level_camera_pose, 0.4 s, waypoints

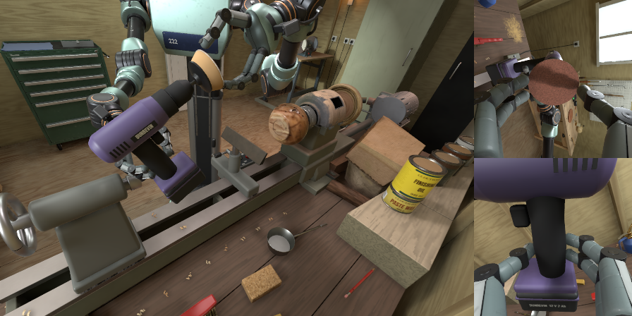R -138 260 325, 72 8 -69, -64 46 -61, 35, tips 0 -30 145, 12 22 147, -12 22 147. L -25 93 411, -69 45 -57, -49 -87 -9, 63, tips 0 41 145, 12 -39 146, -12 -40 146. Camera 1413, 5 59 80, 100 -8 0
R465565331572508431436546439035t500500500i500500500m500500500 L494523353431545443451413491063t500500500i500500500m500500500

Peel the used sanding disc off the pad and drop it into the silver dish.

R466564331572507431436547439021t500530489i500476490m500475490 L492524352432545443451413491063i500499500
